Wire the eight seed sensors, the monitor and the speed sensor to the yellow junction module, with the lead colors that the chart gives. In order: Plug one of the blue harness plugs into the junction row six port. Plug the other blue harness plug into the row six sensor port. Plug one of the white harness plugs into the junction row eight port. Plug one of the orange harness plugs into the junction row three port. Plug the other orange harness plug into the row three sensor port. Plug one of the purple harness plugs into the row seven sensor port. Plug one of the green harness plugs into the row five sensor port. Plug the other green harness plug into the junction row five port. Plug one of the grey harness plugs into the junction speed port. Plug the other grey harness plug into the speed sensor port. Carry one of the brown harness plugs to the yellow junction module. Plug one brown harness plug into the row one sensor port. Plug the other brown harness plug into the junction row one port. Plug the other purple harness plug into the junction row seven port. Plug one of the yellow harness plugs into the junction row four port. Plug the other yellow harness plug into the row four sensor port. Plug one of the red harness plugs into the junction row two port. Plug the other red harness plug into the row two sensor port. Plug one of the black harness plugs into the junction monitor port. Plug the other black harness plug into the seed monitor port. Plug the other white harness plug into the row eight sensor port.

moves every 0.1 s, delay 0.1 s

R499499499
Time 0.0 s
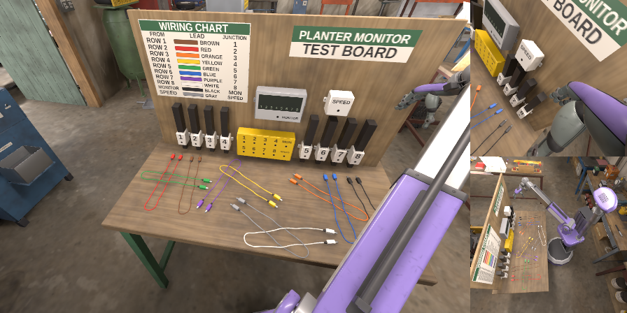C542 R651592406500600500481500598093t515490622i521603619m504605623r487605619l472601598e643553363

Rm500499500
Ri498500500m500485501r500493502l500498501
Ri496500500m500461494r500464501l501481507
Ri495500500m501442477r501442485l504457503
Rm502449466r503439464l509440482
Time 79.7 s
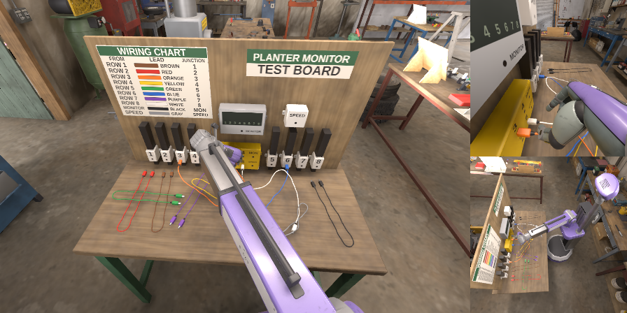C542 R504664433510583556595510469014t514525622i515571623m507536587r491532579l482532570e483621388

hold
hold
R498499496500494500500
R494500492500486500500
R488501485500476500500
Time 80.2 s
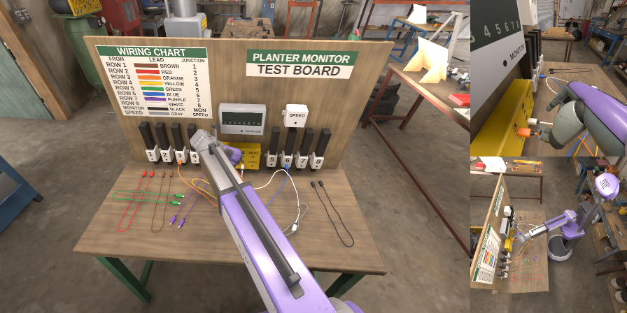C542 R504664432508583556595510472014t514525622i515571623m507536587r491532579l482532570e483621386

R484501482500468499500
R483502480500464499500
R483502482500463499500
R484503483500462500500
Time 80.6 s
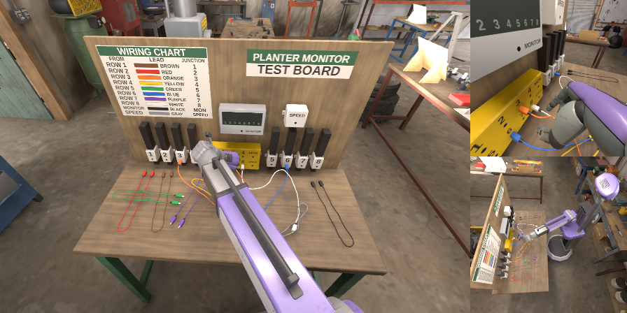C542 R495665425483583553598508519014t514525622i515571623m507536587r491532579l482532570e490623366

R485503485500462500500
R487503486500462500500
R487504487500463500500
R487505488500463500500
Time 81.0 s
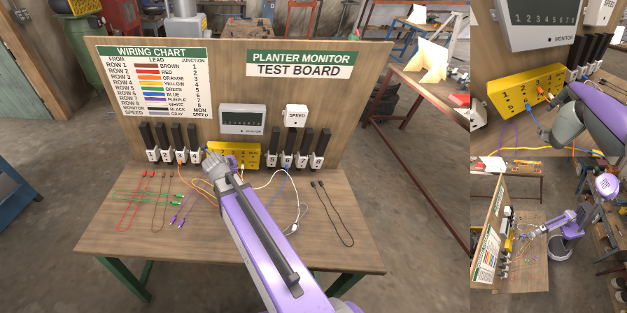C542 R489667420462584539578507562014t514525622i515571623m507536587r491532579l482532570e498624357

R486505488501462500500
R485505487501462500500
R483505486501463500500
R479507485501463501500
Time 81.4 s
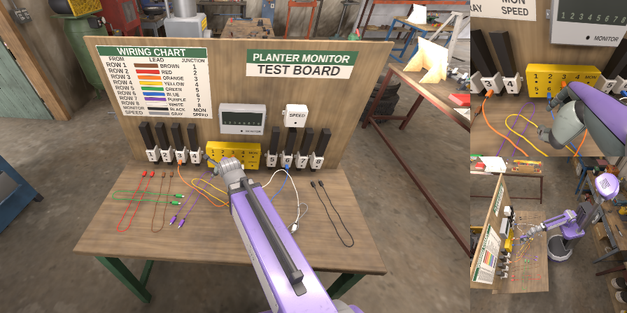C542 R481669413448584514536506593014t514525622i515571623m507536587r491532579l482532570e509626355

R475509483501462501500
R471512479501462501500
R468513476501462501500
R465514475500462501500
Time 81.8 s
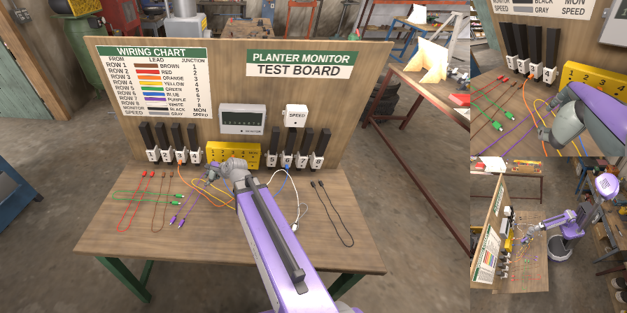C542 R471673405448585488484505599014t514525622i515571623m507536587r491532579l482532570e512629360

R465515475500462501500
R465515475500462501500
R464516474500462501500
R464520474500462501500
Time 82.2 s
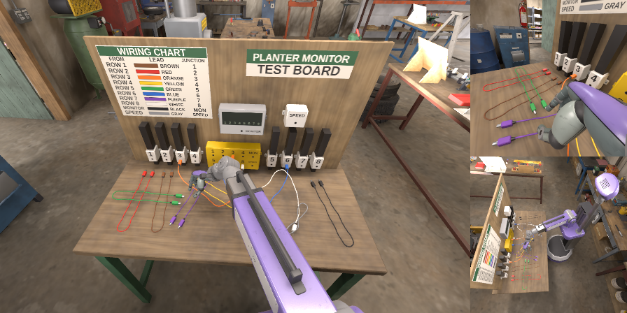C542 R455681393464585461431504572014t514525622i515571623m507536587r491532579l482532570e501637372

R467524476500465502500
R479522485500478501500
R492517494500490501500
R499509498
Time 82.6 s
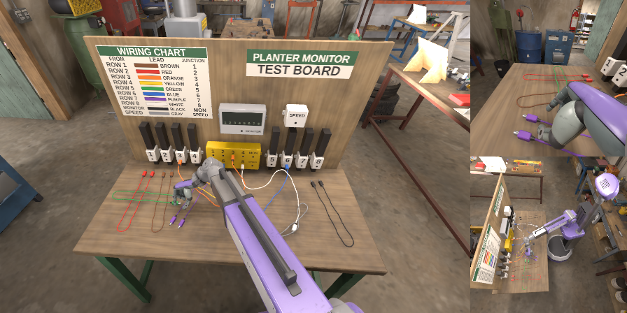C542 R444689385480585451409502541014t514525622i515571623m507536587r491532579l482532570e491643378

hold
hold
hold
R493506492500499500500
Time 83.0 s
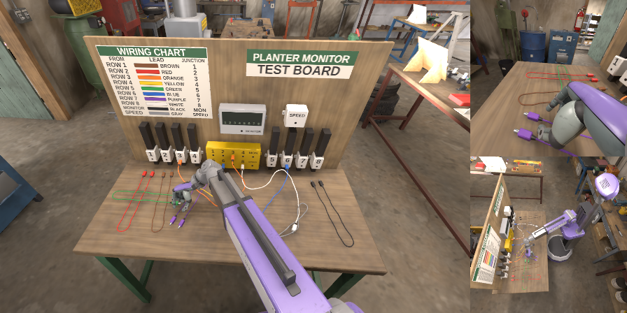C542 R444692384481585451408502539014t514525622i515571623m507536587r491532579l482532570e490646378

R486513484500497500500
R485519483500496500500
R489521486500497500500
R494517491
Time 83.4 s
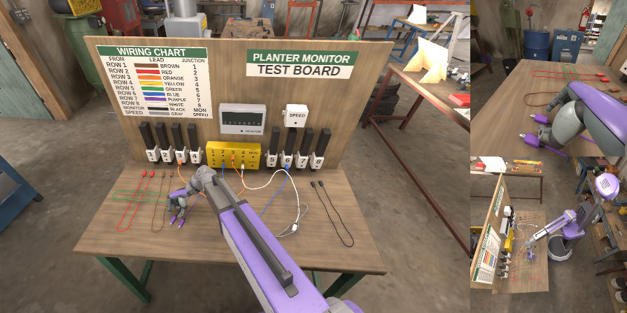C542 R439698379483585450406502535014t514525622i515571623m507536587r491532579l482532570e486650376

R498511496t500501500
R501505498t500504500i500497500
R501502499
Rt500504500i500496500
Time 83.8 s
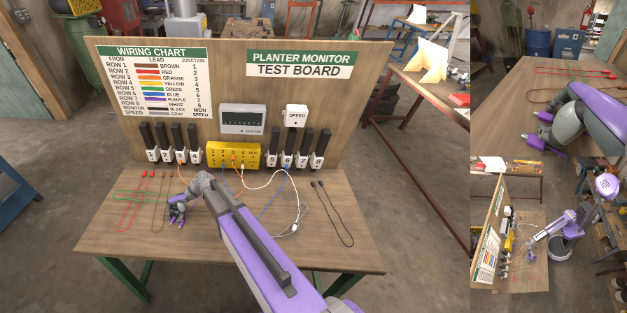C542 R437703377484585450406502534011t515527622i515569623m507536587r491532579l482532570e484655374

R501499500t500504501i500496500
Rt500504500i501496499
Rt500504500i501495499
Rt499505500i500498500
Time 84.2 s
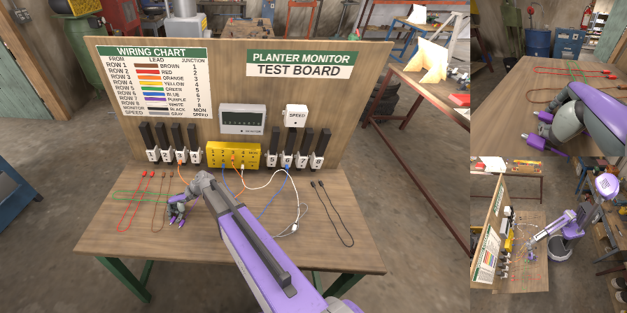C542 R437703377484585450406502534005t516530622i516564622m507536587r491532579l482532570e484655374

Ri499502501
Rt499505500i499502501
Rt499505500i500498500
Rt499506499i500496499
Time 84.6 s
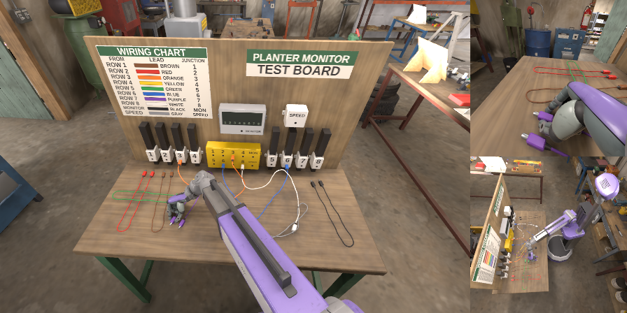C542 R437703377484585450406502534001t516535622i515565623m507536587r491532579l482532570e484655374

Rt499505499i501495499
Rt500509496i501492498m500500499r500500498
Rt502522489i504478493m500499496r500499496l501499497
Rt504531483i506469488m500498496
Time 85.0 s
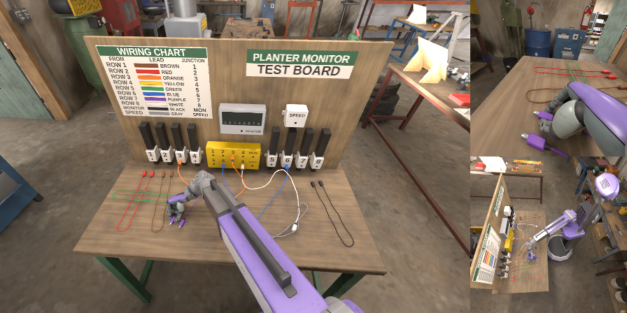C542 R437703377484585450406502534000t516538622i516562622m507536586r491532578l482532570e484655374

Rt502522489i503477492m500498496r500499496l502499496
Rt502514494i502483495m500498496r500499496l502500496
Rm500498496r500499496l502500496
Rt502515494m500499496r500499496l501499496
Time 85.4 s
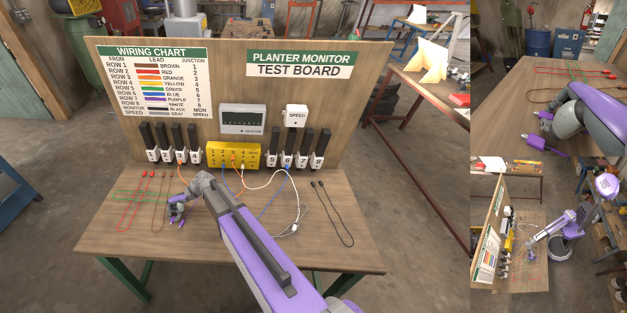C542 R437703377484585450406502534000t516538621i516562622m507534582r491530574l483531565e484655374

Rm500499496r500499496l501499496
Rm500499496r500499496l500499496
R501497499m500499496r500499496
R501491499m500499496r500499496l500500498
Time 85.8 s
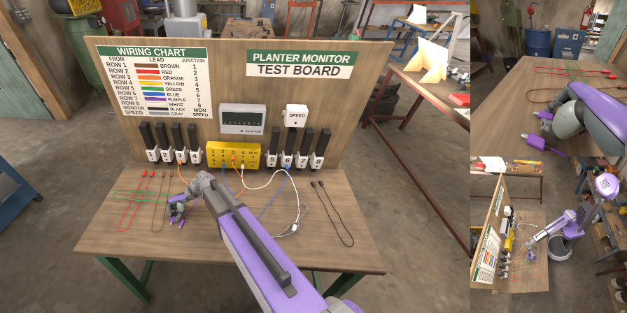C542 R437703377484585450406502534000t516538622i516562622m507533577r492529570l484530560e484655374

R502482499499500501500m500499496r500500496
R509464498494499502500
R516448497489499504500m500500497r500500496l500501499
R522439499486499505500t502517493i502482495
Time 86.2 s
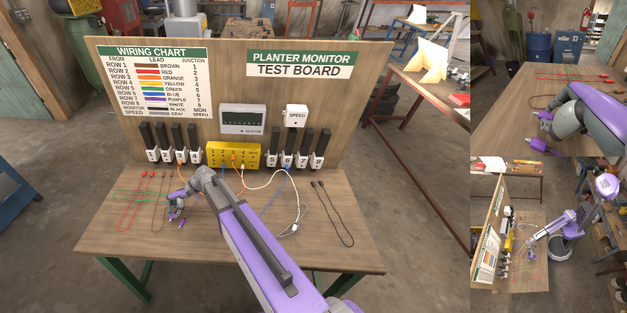C542 R439692377482582445406502534000t516538622i516562622m507532573r492529566l483530558e486649375

R525439501485500506500t503521491i503478493m500501498r500500497
R526439502484500506500t504524488i505474491
R525439502483500505500t504528485i505472489
R525439503483500505500t505531483i506469487m500500499
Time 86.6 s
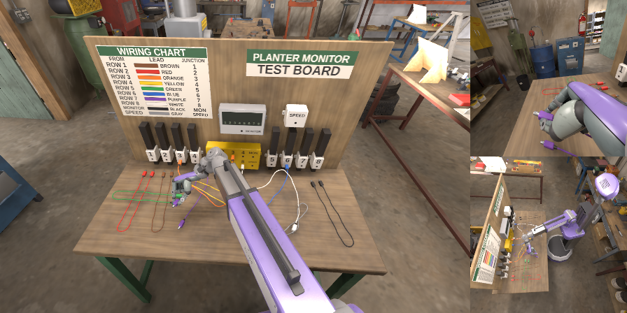C542 R449667376476567430406502534000t516537622i516561622m507532570r492529564l483531556e496634380

R526439503484501506500t505533480i507465484
R526439502484501506500
R525440501483501506500t506533481
R524439501482503507500
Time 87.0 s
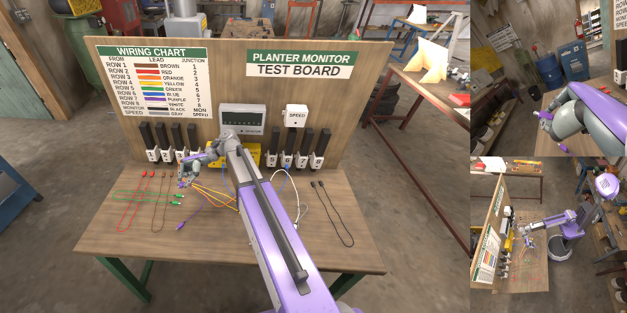C542 R459641377471548418406502535000t516538621i516561622m507532570r492529564l483531556e506621385

R524439501481504507500
R524438500481504508500
R523438499481505509500
R523439499481505509500
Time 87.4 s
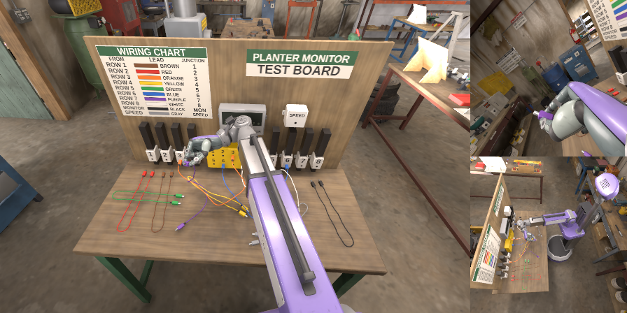C542 R468615377462523411408502540000t516538621i516561622m507532570r492529564l483531556e516610387

R522439499481505509500
R521438499482504509500
R519437499483503508500
R514436499487501506500
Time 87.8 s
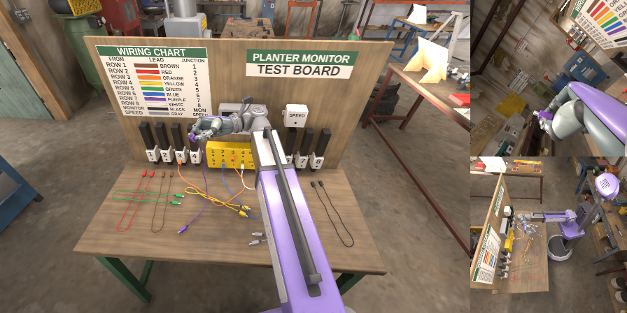C542 R476585377454494411411502546000t516538621i516561622m507532570r492529564l483531556e527596383

R508434500492499505500
R504433500495497503500
R501433500497496502500
R500433500497495502500
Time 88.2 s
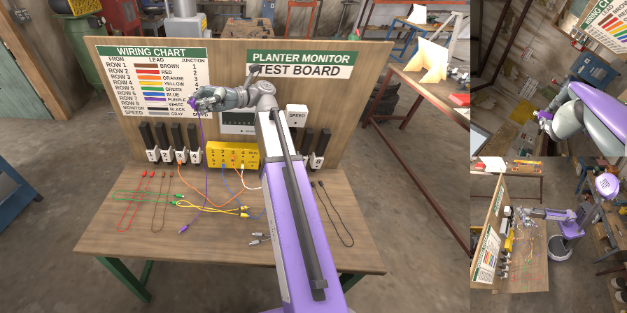C542 R478561377457486411410503544000t516538621i516561622m507532570r492529564l483531556e528582384

R500432500497495502500
R501433500498495501500
R501434500498496501500
R500446500498497501500
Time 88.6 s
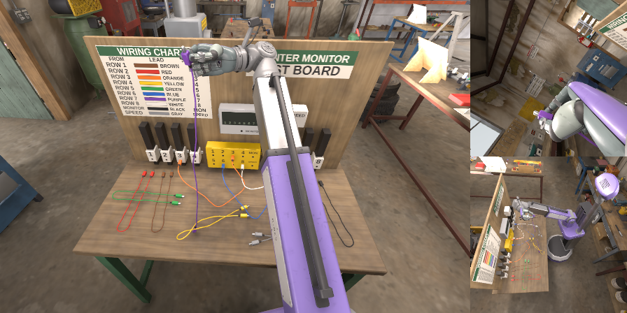C542 R479534377463484408407503537000t516538621i516561622m507532570r492529564l483531556e526559389

R500462500498498501500
R501480500498498501500
hold
R501499499
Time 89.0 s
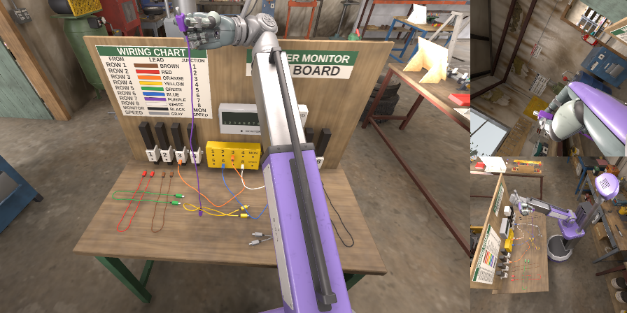C542 R478520377466482408406503534000t516538621i516561622m507532570r492529564l483531556e525545391

R501499499
hold
hold
hold
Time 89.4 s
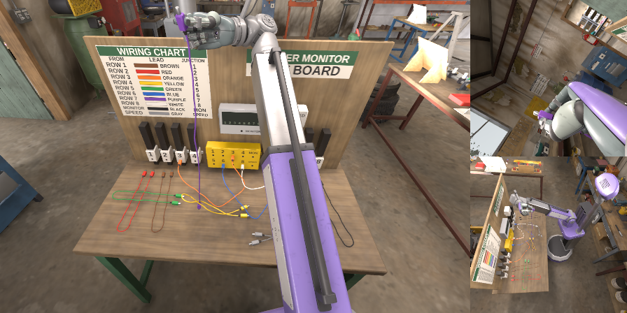C542 R478520377466481408406502534000t516538621i516561622m507532570r492529564l483531556e524545391

hold
hold
hold
R510510502503506500500
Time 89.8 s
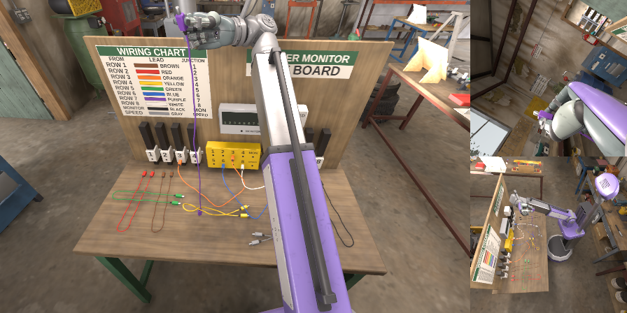C542 R478520377466481408406502534000t516538621i516561622m507532570r492529564l483531556e524545391

R520523506505513499500
R533539511508522497500
R541551514511528495500
R546558514512532492500
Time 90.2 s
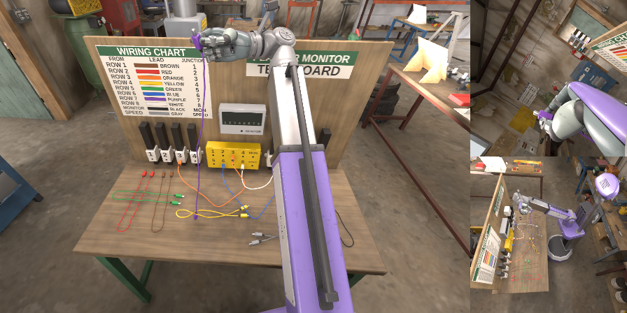C542 R487533381446490417416501555000t516538621i516561622m507532570r492529564l483531556e535551387

R547560514511532491500
R546560514510531490500t505532482
R545560515509529489500
R543560515508525488500
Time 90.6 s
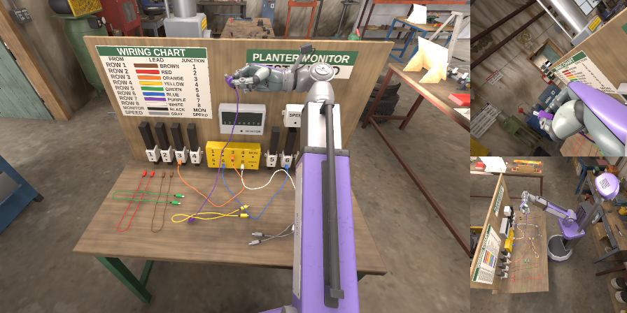C542 R507562390412511453453499588000t516538621i516561622m507532570r492529564l483531556e560571366

R543560515507521487500
R542559516506517487500
R542559517505513487500
R542560518505512486500
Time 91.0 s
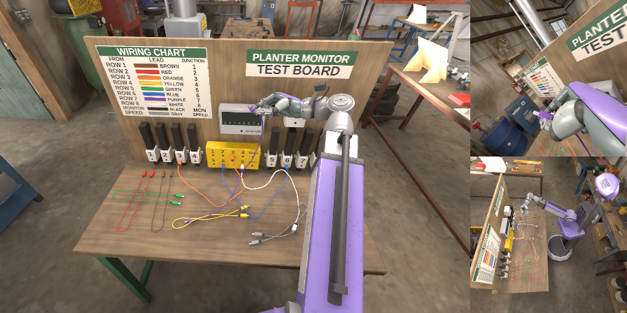C542 R522584396407528476474497597000t516538621i516561622m507532570r492529564l483531556e569582359

R541560518504511486500
R541561518503511486500
R540559518503512486500
R537552523502518488500
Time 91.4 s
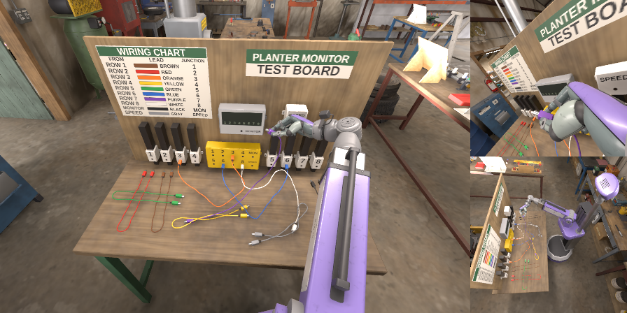C542 R540610404411545492489495599000t517538621i516561622m507532570r492529564l483531556e578596358

R534544528500524491500
R533541531499528492500
R532540531499529492500
R532540529499530493500
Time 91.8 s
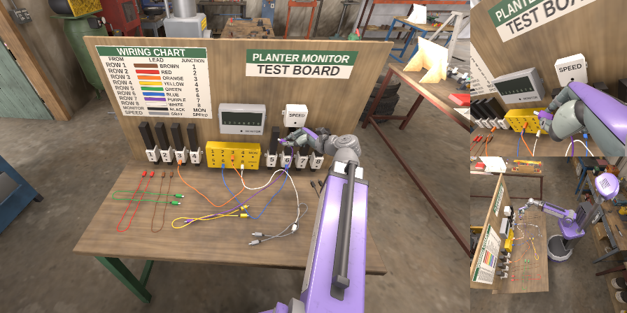C542 R554630417419555521522495597000t517538621i516561622m507532570r492529564l483531556e581608356

R534540527499532495500
R537540522498535496500
R537539516498536496500
R530535509498534495500
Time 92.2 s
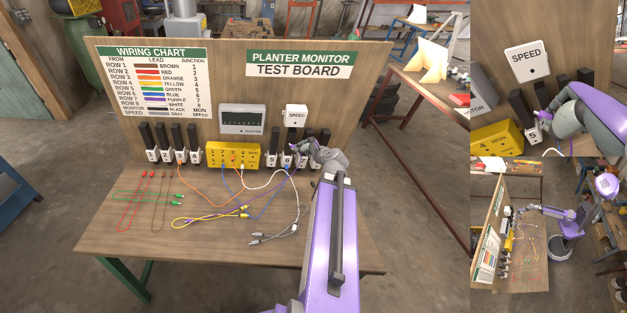C542 R570647428440561552563495578000t517538621i516561622m507532570r492529564l483531556e577619356

R522531504497530495500
R515528501495528494500
R510528498492527494500
R508528496491528494500
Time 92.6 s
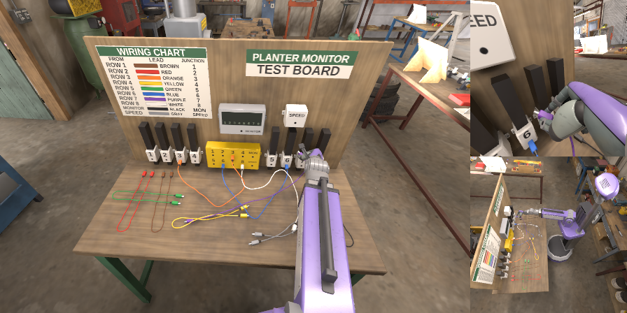C542 R580661430470568567588494546000t517538621i516561622m507532570r492529564l483531556e567628357

R508532495489530494500
R508536495487533495500
R507541502487531496500t503532482
R506544513489526497500
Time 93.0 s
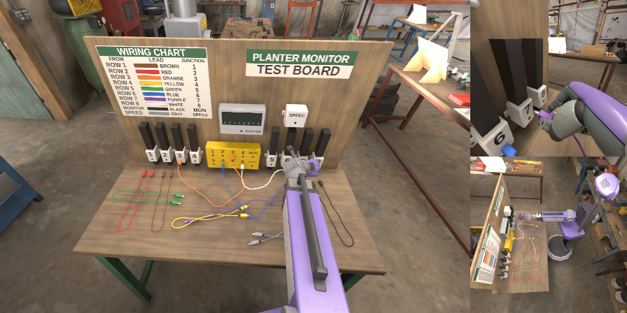C542 R585678428506581559600492502000t517538621i516561622m507532570r492529564l483531556e553638370

R505534517493517499500
R502517516
R501504509498502500500t503531483
Rt501523489i505473490r500500498l501500500
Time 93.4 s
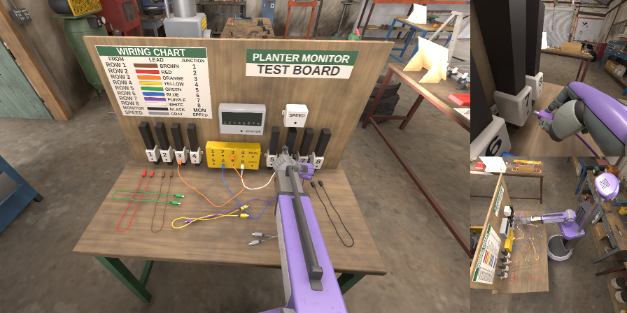C542 R587687433515584552599490488000t517538621i516561622m507532570r492529564l483531556e550645382

Rt500515494i503482494m500500499l501500499
Rt500513495i503484495l501500500
hold
R499500500t501515494
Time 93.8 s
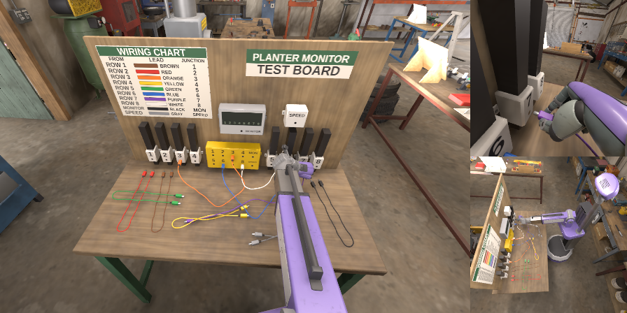C542 R587687434515584551599490488000t516536622i516561622m507532569r492528564l483531555e550645383

R499501502
R499501503
R500500503
R500499503
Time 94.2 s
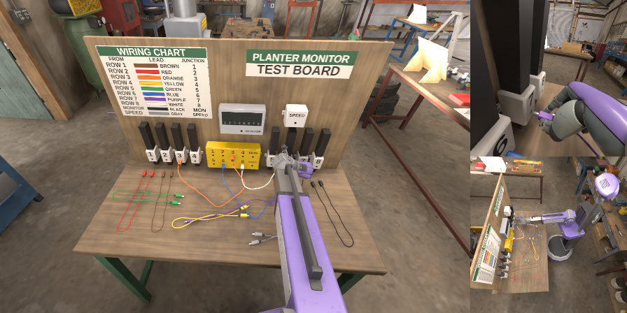C542 R587688435515584551599490488000t516536622i517561622m507532569r492528564l483531555e550645384

R501499504
R501499505
R501499506501500500500
R500499504
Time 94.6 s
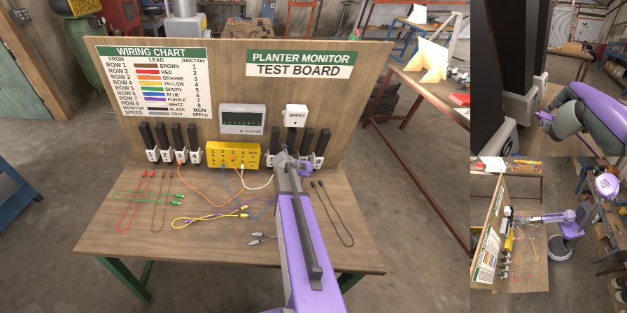C542 R587688437515584551599490488000t516537622i517561622m507532569r492528564l483531555e550645386

Rt503518493i502481494m500500501l500500502
Rt504521491i503477492
Rt505525488i505474490
Rt506529485i506469487
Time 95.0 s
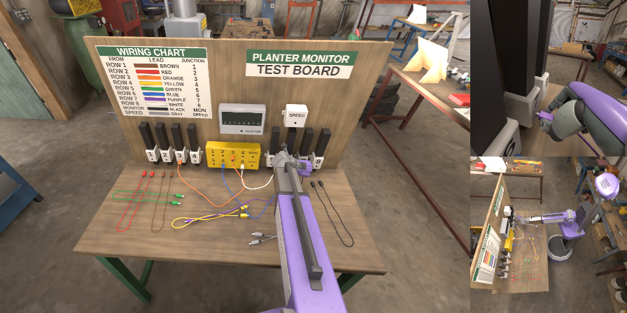C542 R587688437515584552599490487000t515537622i516561622m507532570r492528564l483531556e550645387

R500500502500501500500t506533482i507465484
R499500504500504500500
R499500506500505501500t506533481
R500501506500505502500
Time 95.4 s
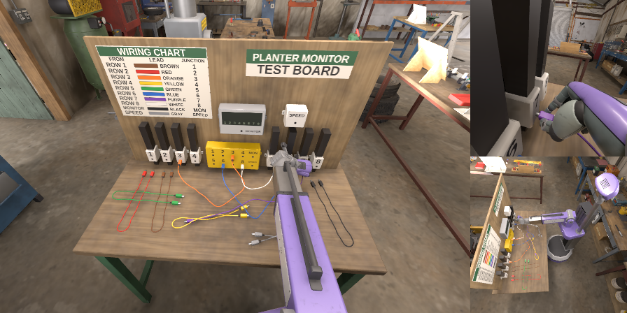C542 R587688438517584551598490484000t515537622i516561622m507532570r492528564l483531556e549645388

R500501506501504504500t507532482
R500501507501503506500
R501501507501503507500
R501501508501502508500
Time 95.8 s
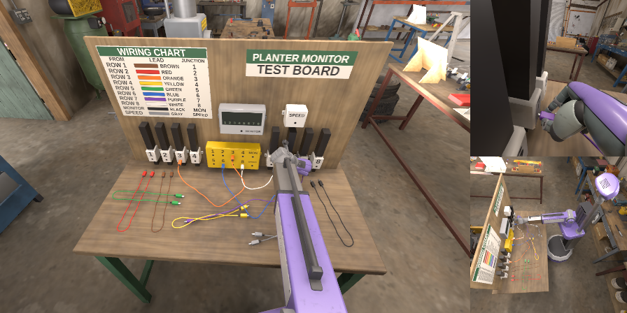C542 R587687439515585551598496478000t513539621i516562622m507532570r492528564l483531556e550644392

R501501508502501509500t510530483i507464483
R501501508502500509500
R501501506501500507500
hold
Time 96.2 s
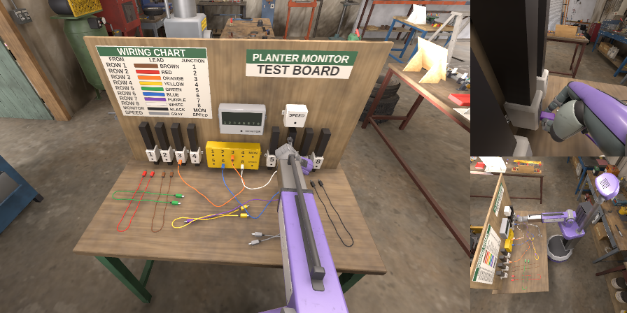C542 R587687441506585552597508476000t512539621i516562622m507532570r492528564l483531556e554641394

Rt512530483
hold
Rt511528486i506467486
R499501503t505513495i502484496r500500499l501500500
R500501500t499500500i500501500r501500500l501500500
R500501499t500499500r499500500l500500501
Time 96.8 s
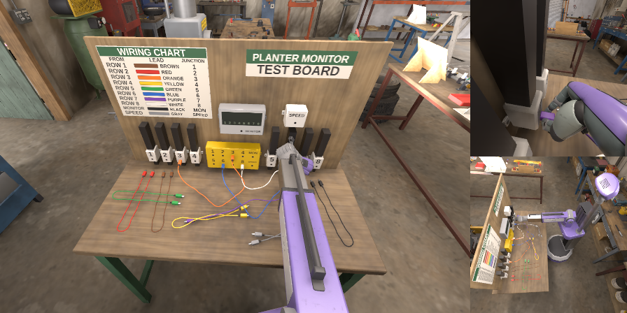C542 R587687440505585552597510476000t512539621i516563622m507532570r492528564l483531556e555640393

Rr499500500l500500501
Rt500499500i500499500
Rt500498500i500501500
R500494495t501493500i500505501m500500503r500500502l500500502
R498485489t502488500i499509500m500502506r500501505l501499505
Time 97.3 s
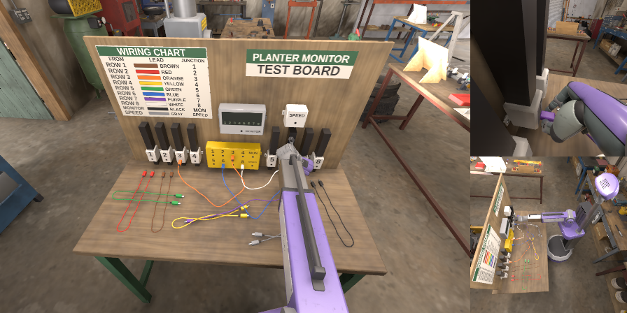C542 R587687440504585553597510476000t512536621i516566623m507532570r492528564l483531556e555640392

R485477481497495500500i499508500m500501507r500501505l500501507
R468473476493489501500t502493501i500503500m500500508r499502509l500501510
R452478476490484501500i500499500m500502509
R444485481488480500500t501501501i500494500m499503509r499502507l500501508
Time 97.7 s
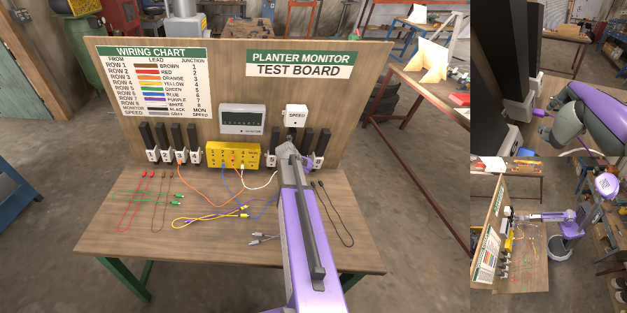C542 R580680433500587549598509483013t514525621i515573623m507533578r492530571l482531563e550633385

R439490484487479499500t501506500i500492499
R438492485487479499500t501509500i501492499l500501503
R439492485488479498500t500506500
R438491485488478497500t500504500i501496500
